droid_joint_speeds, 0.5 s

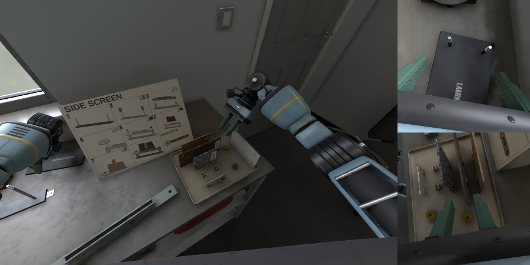R joints 88 21 -48 56 -91 100 -85, 591 -142 130, -26 55 -80, 91 42 -1, 32. L joints 86 41 -62 39 -144 83 100, 579 617 26, -9 55 -83, 99 16 0, 110. Torso joints 429. Base. Head -4 47. Camera 182 -6 558, 68 -5 -73, -7 -100 0

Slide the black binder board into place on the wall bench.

[0.00, 0.00, 0.00, 0.00, 0.00, 0.00, 0.00, 0.71, -0.01, -0.03, 0.00, -0.07, 0.00, -0.05, -0.01, 0.00, 0.000, 0.000, 0.000, 0.000, 0.00, 0.00]
